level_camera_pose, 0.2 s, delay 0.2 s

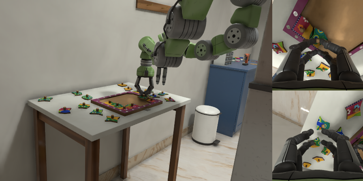R 170 289 1334, 0 100 0, -20 0 -98, 20, tips 18 -18 147, 18 19 147, -18 18 146, -18 -18 146. L 63 322 1173, 0 100 0, -100 0 2, 7, tips 18 12 146, 18 -11 147, -18 -6 146, -18 6 146. Base. Camera 363, 2 26 97, 100 -7 0
R543572583500600500480500402020t500500500i500500500m500500500r500500500 L516580543500600500400500502007t500500500i500500500m500500500r500500500 B500500500

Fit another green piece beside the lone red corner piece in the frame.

L516581543501600498400500498000t500493497i500510495m500508496r500492496
